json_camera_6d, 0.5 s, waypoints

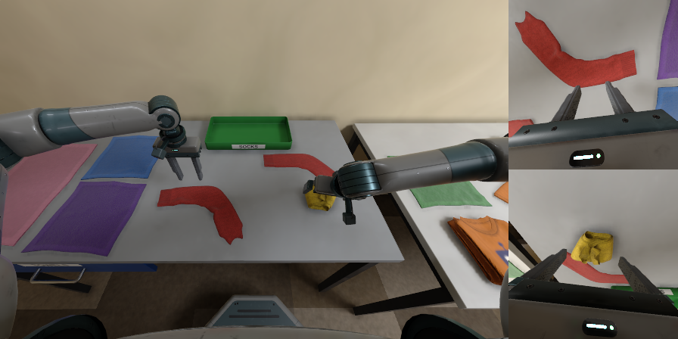R 252 85 657, 9 24 97, -98 -15 13, 128. L -232 24 672, 0 65 76, -100 0 0, 61. Base. Head 0 49. Camera 1424, 0 -66 -75
{"right": {"position": [0.252, 0.085, 0.657], "rotation": [-0.178, 0.959, -0.222, -0.980, -0.151, 0.132], "gripper": 0.128}, "left": {"position": [-0.232, 0.024, 0.672], "rotation": [0.003, 0.756, -0.654, -1.000, 0.002, -0.002], "gripper": 0.061}, "base": [0.000, 0.000, 0.000], "head": [-0.001, 0.851]}

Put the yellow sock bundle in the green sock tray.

{"right": {"position": [0.254, 0.101, 0.694], "rotation": [-0.179, 0.960, -0.216, -0.979, -0.153, 0.134], "gripper": 0.128}, "left": {"position": [-0.233, 0.023, 0.672], "rotation": [0.003, 0.756, -0.654, -1.000, 0.002, -0.003], "gripper": 0.061}, "base": [0.000, 0.000, 0.000], "head": [-0.001, 0.850]}
